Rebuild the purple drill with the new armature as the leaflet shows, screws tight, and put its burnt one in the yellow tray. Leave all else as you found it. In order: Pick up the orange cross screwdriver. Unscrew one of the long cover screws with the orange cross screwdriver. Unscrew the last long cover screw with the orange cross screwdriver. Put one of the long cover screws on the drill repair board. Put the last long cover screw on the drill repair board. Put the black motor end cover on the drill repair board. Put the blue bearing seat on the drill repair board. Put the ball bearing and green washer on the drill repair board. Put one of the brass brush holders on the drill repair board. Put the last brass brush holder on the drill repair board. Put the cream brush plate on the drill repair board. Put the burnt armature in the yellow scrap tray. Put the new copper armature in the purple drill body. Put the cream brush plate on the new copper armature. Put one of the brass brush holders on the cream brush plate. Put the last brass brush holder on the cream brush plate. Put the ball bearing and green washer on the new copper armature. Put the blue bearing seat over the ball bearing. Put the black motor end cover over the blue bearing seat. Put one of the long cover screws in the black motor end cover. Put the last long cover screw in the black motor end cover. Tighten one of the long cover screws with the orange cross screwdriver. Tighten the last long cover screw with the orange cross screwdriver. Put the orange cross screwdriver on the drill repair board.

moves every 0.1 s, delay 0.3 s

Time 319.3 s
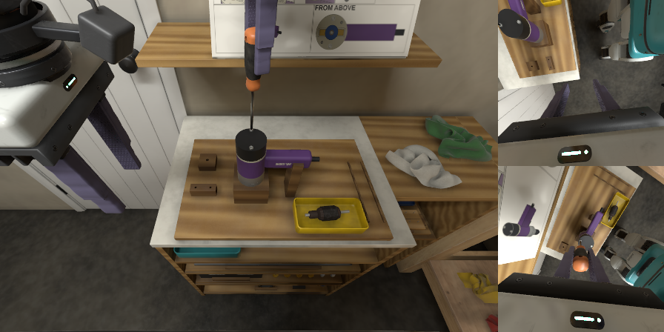C551 R508551344499600500510500400032e565501298 L461568294500600500501500400060e389517278 E500552

R498504497500558499500
R497504498500558499500e497493496
R497504499500558499500e495492495
R496504499500558499500e494493496
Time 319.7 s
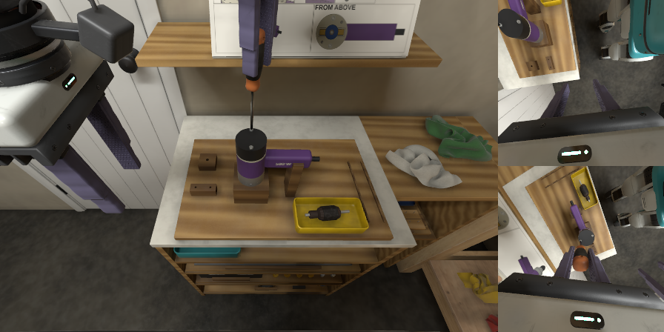C551 R507551342499600500429500429032e566498296 L461568294500600500501500400060e389517278 E500552

R496504500500558499500e493493496
R496504501499558500500e492494496
R497504502499558500500e492495496
R497504503500558499500e491495496
